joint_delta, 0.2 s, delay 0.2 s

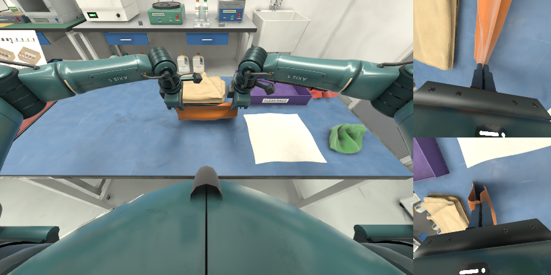R joints 91 32 -94 95 -106 75 -26, 550 -111 110, 34 5 -94, -94 -2 -34, 4. L joints 90 31 -92 95 -107 76 -24, 547 102 110, 34 -6 -94, -94 -1 -34, 3. Torso joints 346. Base. Head 0 52. Camera 105 0 467, 62 0 -78, 0 -100 0

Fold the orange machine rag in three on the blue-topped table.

R477542454625397464613502 L482536446621399464616502 T503 B500500500 E499500
